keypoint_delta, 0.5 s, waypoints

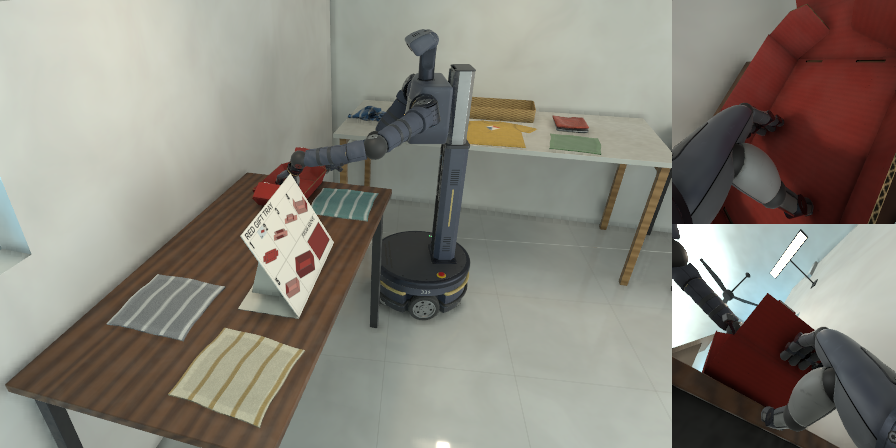R -131 895 2091, -32 12 -94, -4 -99 -11, 65, tips 15 6 124, 21 86 125, 4 87 125, -12 87 121, -27 89 109. L -210 907 1856, -2 100 2, 59 3 -81, 96, tips 16 10 123, 21 -105 125, 4 -106 126, -13 -107 121, -28 -104 102. Base. Camera 1703, -1 50 87, 100 1 0

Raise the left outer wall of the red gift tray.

R488458469499488495501497501t500502500i501500500m500500500r500500500l500499500 L501506499501500501500501500t502498500i500499500m500501500r500501500l500500501
